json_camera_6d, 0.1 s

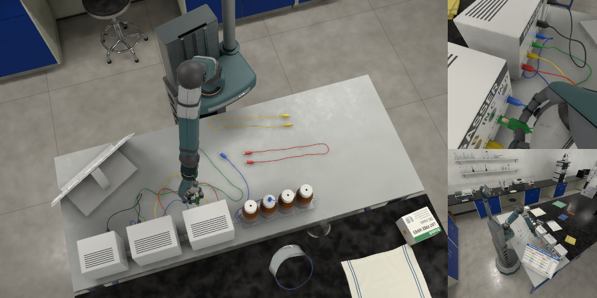R -108 215 1933, 57 62 55, -82 39 41, 3, tips 18 33 107, 19 58 108, 6 45 62. Base. Camera 1943, -3 -41 -91
{"arm": {"position": [-0.108, 0.215, 1.933], "rotation": [-0.041, 0.683, -0.729, -0.823, 0.391, 0.412], "gripper": 0.003, "thumb": [0.018, 0.033, 0.107], "index": [0.019, 0.058, 0.108], "middle": [0.006, 0.045, 0.062]}, "base": [0.000, 0.000, 0.000]}

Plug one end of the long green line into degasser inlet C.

{"arm": {"position": [-0.108, 0.219, 1.930], "rotation": [-0.023, 0.669, -0.742, -0.823, 0.409, 0.394], "gripper": 0.000, "thumb": [0.019, 0.044, 0.101], "index": [0.021, 0.048, 0.102], "middle": [0.007, 0.045, 0.063]}, "base": [0.000, 0.000, 0.000]}
